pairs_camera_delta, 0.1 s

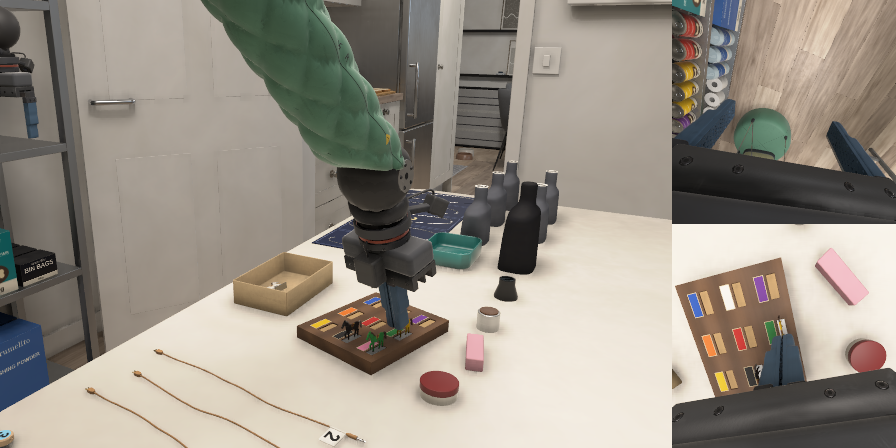R 81 123 774, 17 87 46, 71 21 -67, 1. L -692 -199 1249, -1 96 29, 94 11 -32, 110. Camera 393, 1 -96 -29

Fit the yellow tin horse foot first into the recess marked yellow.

R: position x=+0 y=-4 z=-1 grip=-1 | L: position x=+0 y=+0 z=+0 rotation rx=+0.0 ry=+0.0 rz=-0.1
